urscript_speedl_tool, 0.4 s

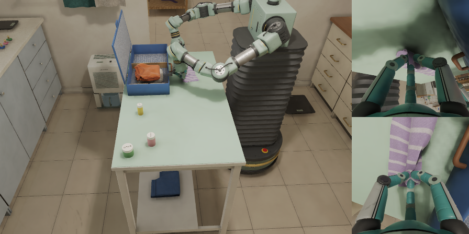R 32 977 1714, 24 92 -29, -94 30 17, 5, tips 0 -11 146, 11 4 146, -7 5 147. L 42 977 1496, 21 93 31, -96 14 24, 2, tips 0 15 146, 5 0 148, -6 -2 148. Base. Camera 1855, 0 66 75, 100 1 0

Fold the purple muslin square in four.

speedl(in_tool([-0.001, 0.005, 0.002, -0.01, -0.01, 0.00]), a=5) # right
rq_move(255) # right
set_thumb([0.000, 0.000, 0.000]) # right
set_index([0.000, 0.000, 0.000]) # right
set_middle([0.000, 0.000, 0.000]) # right
speedl(in_tool([0.001, 0.003, 0.001, 0.00, -0.01, 0.00]), a=5) # left
rq_move(250) # left
set_thumb([0.000, 0.000, 0.000]) # left
set_index([0.000, 0.000, 0.000]) # left
set_middle([0.000, 0.000, 0.000]) # left
set_base([0.000, 0.000, 0.000])
